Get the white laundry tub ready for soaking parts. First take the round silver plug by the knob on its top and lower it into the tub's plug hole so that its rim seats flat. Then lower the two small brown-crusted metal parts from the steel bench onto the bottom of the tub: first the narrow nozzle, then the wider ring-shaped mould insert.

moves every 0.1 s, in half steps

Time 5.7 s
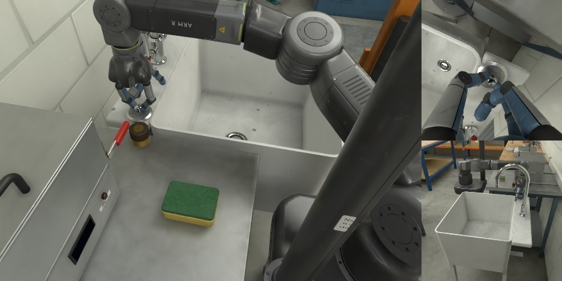C548 R460629395500600500414500551016t500483647i479500595m500515648r396500637e549573372

Rt500510495m500486493
Rt500512495
hold
R502498500
R511492506500504500500
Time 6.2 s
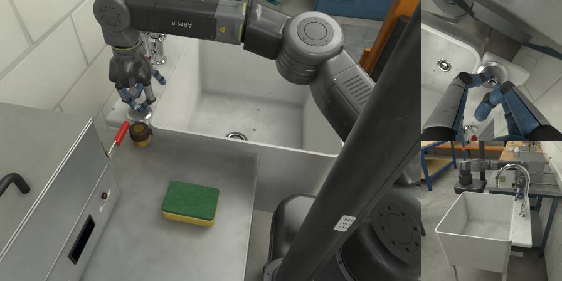C548 R460629395500600500414500551015t500485647i479500595m499516648r396500637e549573372

R520486510500508500500
R531486516500510500500
R537488518500510500500
R550490524500512500500
R562490529500514500500
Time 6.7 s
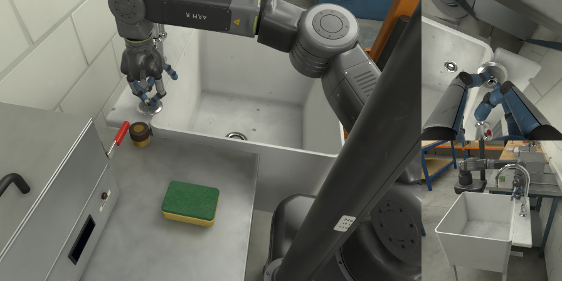C548 R468626399500600500418500558015t500485647i479500595m499516648r396500637e555570374

R584496539500518500500
R598502548498522500500
R609518557498526500500
R608532560498528500500
R604552562500528500500e590518518
